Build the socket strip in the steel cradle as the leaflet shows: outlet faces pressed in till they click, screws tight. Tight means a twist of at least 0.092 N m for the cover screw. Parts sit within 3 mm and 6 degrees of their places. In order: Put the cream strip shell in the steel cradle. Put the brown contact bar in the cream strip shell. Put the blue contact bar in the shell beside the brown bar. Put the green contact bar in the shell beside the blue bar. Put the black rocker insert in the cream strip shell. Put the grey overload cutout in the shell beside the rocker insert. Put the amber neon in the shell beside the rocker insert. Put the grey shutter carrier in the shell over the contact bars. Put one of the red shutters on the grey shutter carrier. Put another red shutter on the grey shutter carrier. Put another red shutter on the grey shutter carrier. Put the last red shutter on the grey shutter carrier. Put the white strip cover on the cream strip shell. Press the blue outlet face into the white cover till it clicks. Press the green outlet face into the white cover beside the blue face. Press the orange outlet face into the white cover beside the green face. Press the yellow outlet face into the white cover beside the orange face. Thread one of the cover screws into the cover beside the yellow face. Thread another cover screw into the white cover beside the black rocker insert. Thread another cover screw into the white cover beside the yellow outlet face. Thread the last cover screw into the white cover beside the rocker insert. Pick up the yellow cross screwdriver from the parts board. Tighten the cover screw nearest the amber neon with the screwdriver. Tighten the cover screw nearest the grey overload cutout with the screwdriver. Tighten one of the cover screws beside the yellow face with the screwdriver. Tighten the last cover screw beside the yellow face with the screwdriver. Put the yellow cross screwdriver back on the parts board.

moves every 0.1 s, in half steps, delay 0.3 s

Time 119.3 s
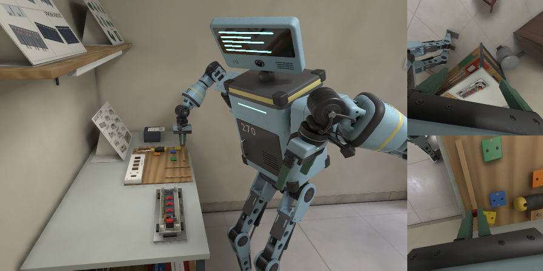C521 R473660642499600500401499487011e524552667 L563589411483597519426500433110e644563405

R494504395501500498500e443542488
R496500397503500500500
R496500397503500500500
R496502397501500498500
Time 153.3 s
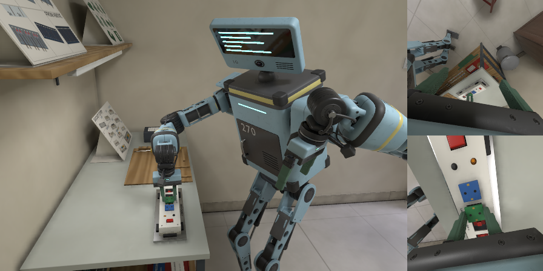C521 R470663493504600506401505487036e467604568 L563589411483597519426500433110e644563405

R500504500487500510500
R500504503489500507500
R502502501495500503500
R502502501
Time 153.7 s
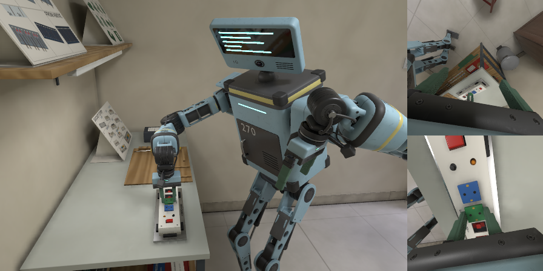C521 R470664493502600503401502487036e467605570 L563589411483597519426500433110e644563405

hold
hold
R502506501
R502512501
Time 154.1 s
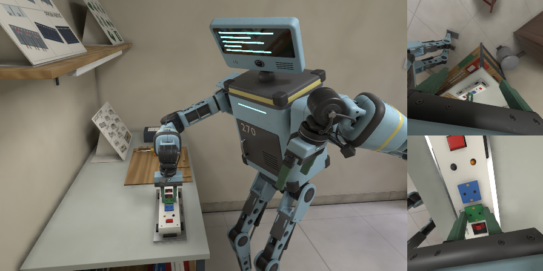C521 R470664493499600499401499487036e467605571 L563589411483597519426500433110e644563405

R502516501
R500522503501500498500
hold
hold
R502514504
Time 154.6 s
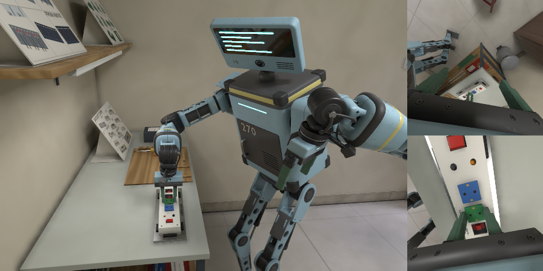C521 R470664493499600499401499487036e467605571 L563589411483597519426500433110e644563405

R502508504
R503504503
R502500501
hold
hold
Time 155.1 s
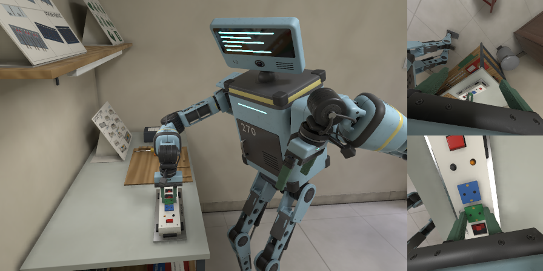C521 R470664493499600499401499487036e467605571 L563589411484597519426500433110e644563405

hold
R500500500500500500510
R500500500500500500506
R500496500
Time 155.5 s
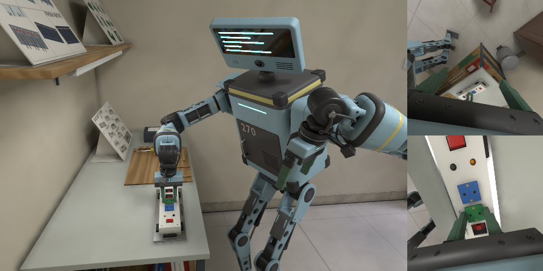C521 R470664493499600499401499487036e467605571 L563589411483597519426500433110e644563405

R499482502
R497468510500500500503
R489474542
R480490576
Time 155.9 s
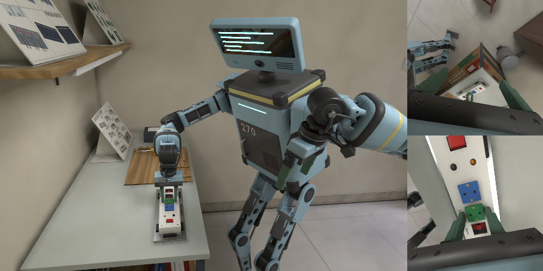C521 R470662493499600499401499487042e466604571 L563589411483597519426500433110e644563405

R476502596
R475502601
R475502601
R475502601
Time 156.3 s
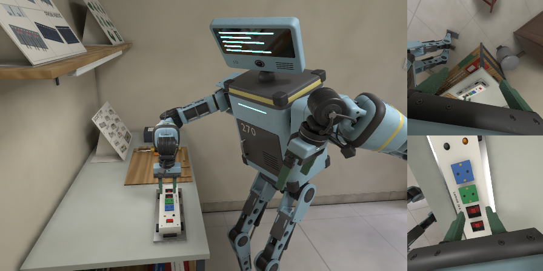C521 R466659508499600499401499487045e464602586 L563589411483597519426500433110e644563405

R474502600
R474504602
R474504602
R474502600e526464585
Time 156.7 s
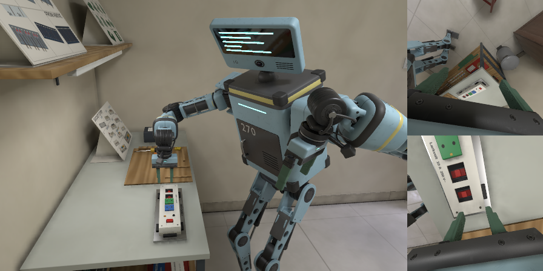C521 R461660530499600499401499487045e465599608 L563589411483597519426500433110e644563405

R474502600
R475500601
R474502602
R474502602
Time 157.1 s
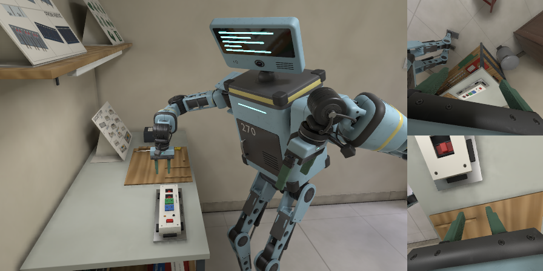C521 R454660553499600499401499487045e472592628 L563589411483597519426500433110e644563405

R475502601
R474502600
R473502601
R475502601
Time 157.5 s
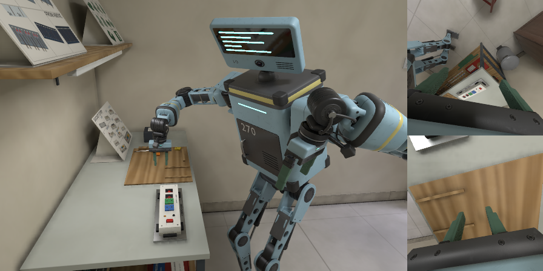C521 R449661576499600499401499487045e481584644 L563589411483597519426500433110e644563405

R475502601
R475502601
R475500601
R474500600500498500500
